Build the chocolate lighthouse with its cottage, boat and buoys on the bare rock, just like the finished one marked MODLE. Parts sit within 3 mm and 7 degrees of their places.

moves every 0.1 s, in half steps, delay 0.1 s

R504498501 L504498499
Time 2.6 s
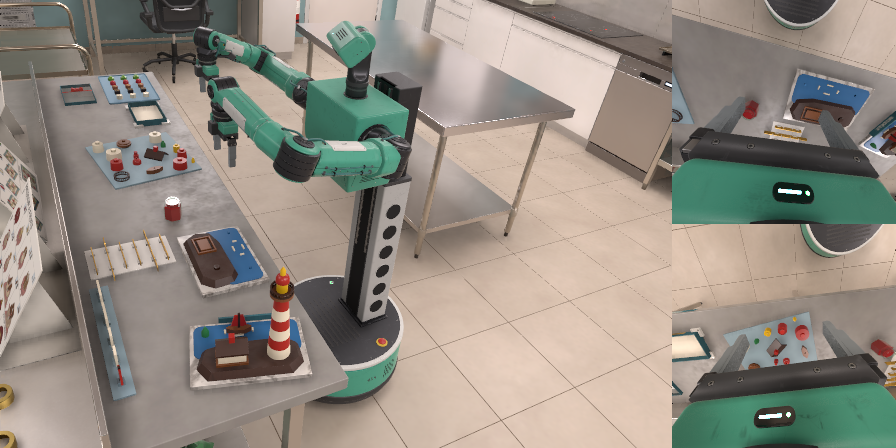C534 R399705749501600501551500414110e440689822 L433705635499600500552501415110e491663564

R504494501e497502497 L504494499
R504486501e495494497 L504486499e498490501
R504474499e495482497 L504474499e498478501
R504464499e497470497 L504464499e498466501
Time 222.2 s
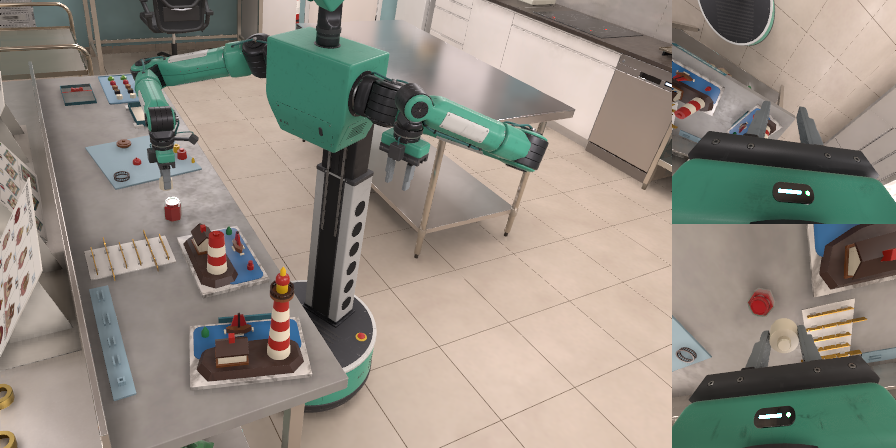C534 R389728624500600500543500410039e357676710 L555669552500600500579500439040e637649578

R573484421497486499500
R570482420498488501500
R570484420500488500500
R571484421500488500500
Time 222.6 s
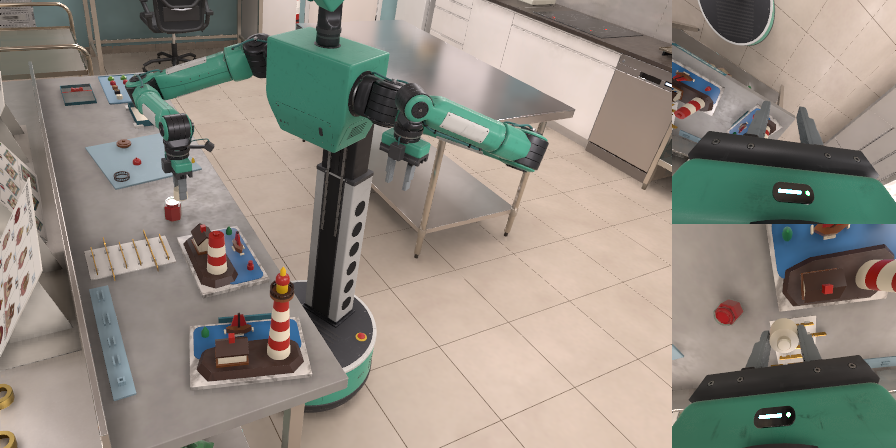C534 R405725605500600500551500414039e360680686 L555669552500600500579500439040e637649578

R573484421500488500500
R570482420498488501500
R569484422497488499500
R567484425497488499500
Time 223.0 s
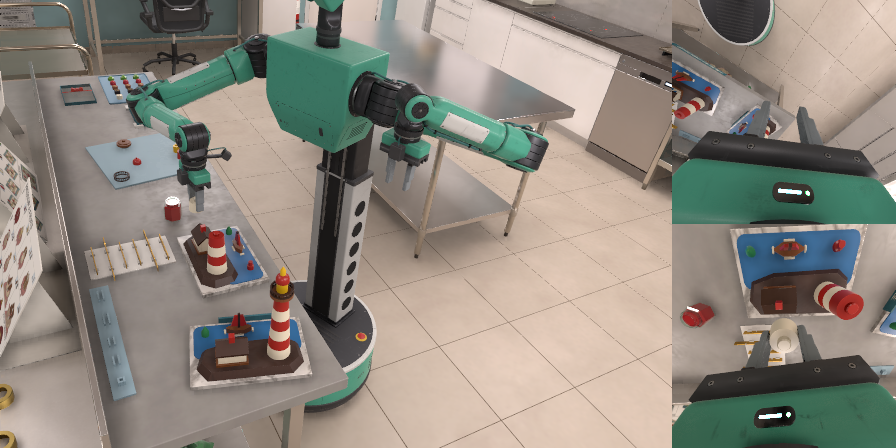C534 R420722587500600500559500419039e369680662 L555669552500600500579500439040e637649578

R563488430498488501500
R551492445498490501500
R537498460
R520508478499498498500
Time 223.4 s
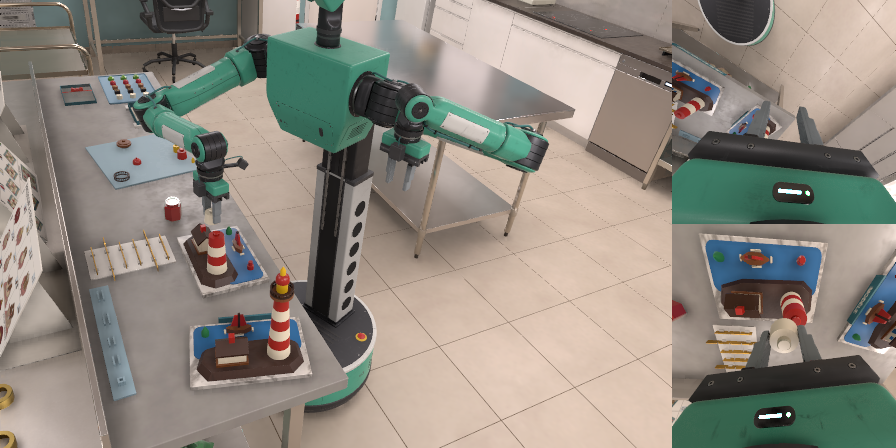C534 R434720571500600500566500425039e380677645 L555669552500600500579500439040e637649578

R506518494500498500500
R501514502
hold
hold
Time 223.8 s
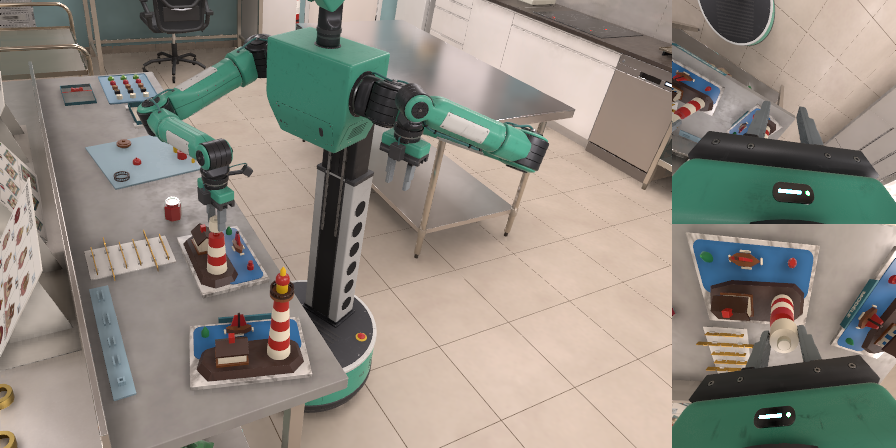C534 R436723567500600500567500426039e383678642 L555669552500600500579500439040e637649578

hold
hold
R497498503
R496498506
R496498506
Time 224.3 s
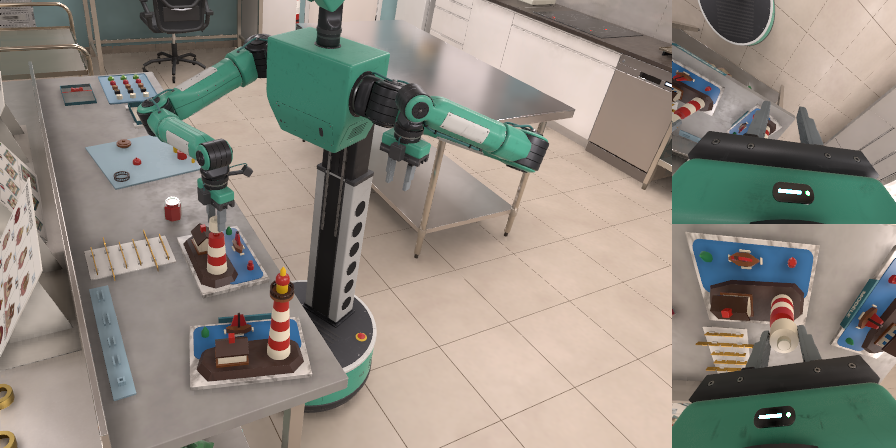C534 R436723567500600500567500425039e383678642 L555669552500600500579500439040e637649578

hold
hold
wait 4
R501506504
R502514506
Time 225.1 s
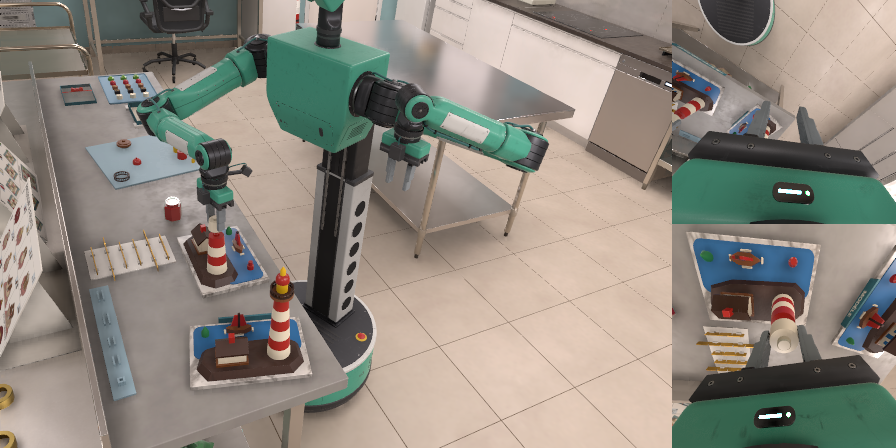C534 R436723568500600500567500425039e382678642 L555669552500600500579500439040e637649578

R500516506
R499514504
R499514503
R501514502
